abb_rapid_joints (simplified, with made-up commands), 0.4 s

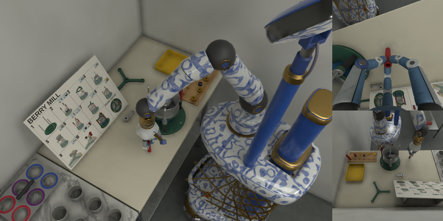R joints -54 27 1 110 0 44 -2, 314 353 81, 0 0 -100, 56 83 0, 11, tips 0 -11 145, 11 6 145, -14 8 146. Torso joints 558. Base. Camera -158 788 1222, 38 -44 -82, -75 -66 1
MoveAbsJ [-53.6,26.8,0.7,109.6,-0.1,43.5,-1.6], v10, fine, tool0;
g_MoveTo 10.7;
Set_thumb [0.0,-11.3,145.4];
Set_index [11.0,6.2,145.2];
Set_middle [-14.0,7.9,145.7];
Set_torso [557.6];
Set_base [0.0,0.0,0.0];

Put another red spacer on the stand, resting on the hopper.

MoveAbsJ [-49.9,18.1,1.6,110.9,-0.2,51.3,-8.3], v200, fine, tool0;
g_MoveTo 0.0;
Set_thumb [0.0,2.2,137.4];
Set_index [-6.2,-3.3,133.8];
Set_middle [5.4,-2.5,134.1];
